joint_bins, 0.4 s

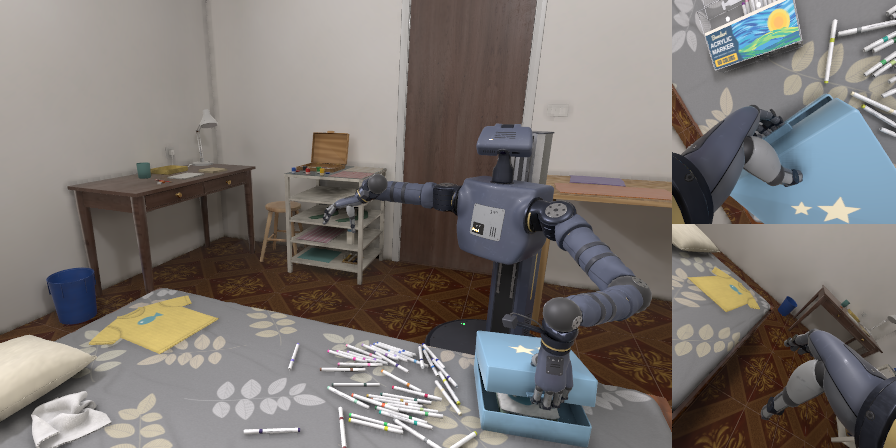R joints 87 70 -70 125 48 -115 92, 480 -399 347, 12 -17 -98, 56 -80 21, 96, tips 15 -12 123, 21 106 124, 4 106 125, -13 107 122, -28 104 102. L joints 52 57 -42 75 71 -102 48, 503 422 149, -53 -44 -73, -56 -46 69, 71, tips 15 -3 125, 21 -89 125, 4 -89 125, -13 -89 122, -27 -87 109. Torso joints 372. Base. Camera 1401 820 791, -57 -77 -28, -80 60 0

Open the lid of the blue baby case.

128 128 128 128 128 128 128 255 128 128 128 128 128 128 128 128 128 128 128 128 128 128 128 127 131 130 136 129 127 133 148 128 128 128 128 128 128 128 128 128 128 128 128 128 128 128 128 128 128 128
